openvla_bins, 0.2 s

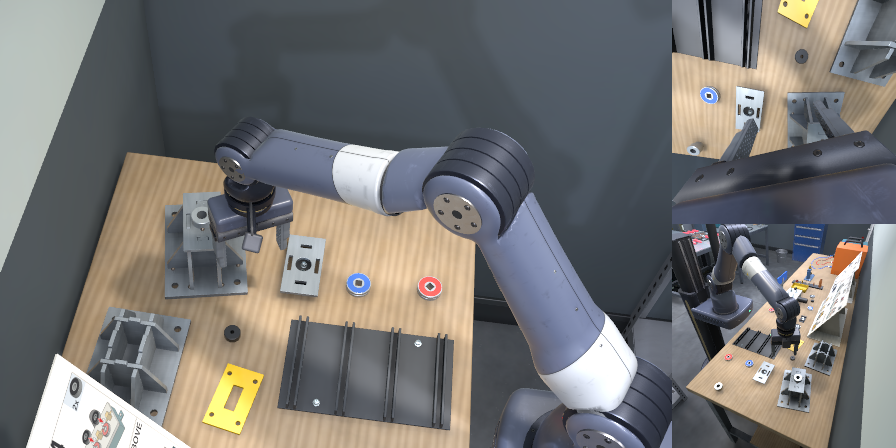R -125 37 1370, -6 58 81, -93 27 -26, 82. Base. Camera 2092, 6 -58 -81

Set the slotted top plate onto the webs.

146 120 135 126 145 151 191 128 128 128
